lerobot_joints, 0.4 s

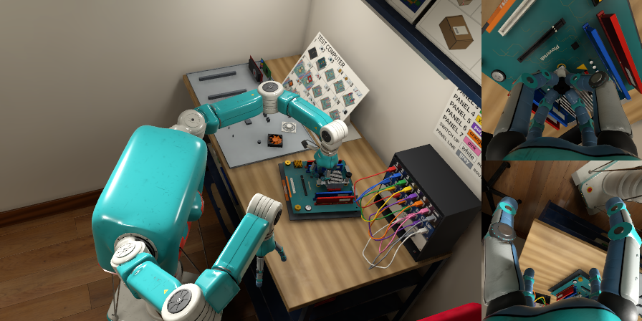R joints 124 66 -82 113 -54 93 149, 367 -177 242, 0 0 -100, -24 97 0, 126, tips 0 -73 123, 72 0 123, 0 72 123, -72 0 123. L joints 84 62 -63 86 -86 98 156, 534 302 94, -1 0 -100, -41 91 1, 17, tips 0 15 121, 14 0 122, 0 -15 122, -15 0 121. Torso joints 311. Base. Camera 388 -826 1326, -9 67 -73, 98 19 5
{"right_j1.pos": 123.7, "right_j2.pos": 66.4, "right_j3.pos": -81.5, "right_j4.pos": 113.1, "right_j5.pos": -54.4, "right_j6.pos": 93.0, "right_j7.pos": 149.4, "right_grip.pos": 100, "right_thumb_x.pos": 0.0, "right_thumb_y.pos": -72.6, "right_thumb_z.pos": 123.2, "right_index_x.pos": 72.4, "right_index_y.pos": 0.0, "right_index_z.pos": 123.3, "right_middle_x.pos": 0.0, "right_middle_y.pos": 72.4, "right_middle_z.pos": 123.3, "right_ring_x.pos": -72.4, "right_ring_y.pos": 0.0, "right_ring_z.pos": 123.3, "left_j1.pos": 84.1, "left_j2.pos": 61.7, "left_j3.pos": -62.9, "left_j4.pos": 85.7, "left_j5.pos": -86.2, "left_j6.pos": 97.9, "left_j7.pos": 156.3, "left_grip.pos": 13, "left_thumb_x.pos": 0.0, "left_thumb_y.pos": 15.1, "left_thumb_z.pos": 121.2, "left_index_x.pos": 14.5, "left_index_y.pos": 0.0, "left_index_z.pos": 122.0, "left_middle_x.pos": 0.0, "left_middle_y.pos": -14.9, "left_middle_z.pos": 121.6, "left_ring_x.pos": -15.1, "left_ring_y.pos": 0.0, "left_ring_z.pos": 121.4, "t1.pos": 311.1, "forward.pos": 0.0, "left.pos": 0.0, "turn_left.pos": 0.0}

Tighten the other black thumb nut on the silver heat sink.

{"right_j1.pos": 123.7, "right_j2.pos": 66.3, "right_j3.pos": -81.5, "right_j4.pos": 113.1, "right_j5.pos": -54.4, "right_j6.pos": 93.0, "right_j7.pos": 149.4, "right_grip.pos": 100, "right_thumb_x.pos": 0.0, "right_thumb_y.pos": -72.5, "right_thumb_z.pos": 123.2, "right_index_x.pos": 72.3, "right_index_y.pos": 0.0, "right_index_z.pos": 123.3, "right_middle_x.pos": 0.0, "right_middle_y.pos": 72.3, "right_middle_z.pos": 123.3, "right_ring_x.pos": -72.3, "right_ring_y.pos": 0.0, "right_ring_z.pos": 123.3, "left_j1.pos": 84.2, "left_j2.pos": 61.7, "left_j3.pos": -63.0, "left_j4.pos": 85.2, "left_j5.pos": -85.8, "left_j6.pos": 98.0, "left_j7.pos": 166.9, "left_grip.pos": 0, "left_thumb_x.pos": 0.0, "left_thumb_y.pos": 1.5, "left_thumb_z.pos": 113.5, "left_index_x.pos": -9.0, "left_index_y.pos": 0.0, "left_index_z.pos": 107.6, "left_middle_x.pos": 0.0, "left_middle_y.pos": 7.6, "left_middle_z.pos": 108.1, "left_ring_x.pos": 6.5, "left_ring_y.pos": 0.0, "left_ring_z.pos": 108.5, "t1.pos": 311.1, "forward.pos": 0.0, "left.pos": 0.0, "turn_left.pos": 0.0}
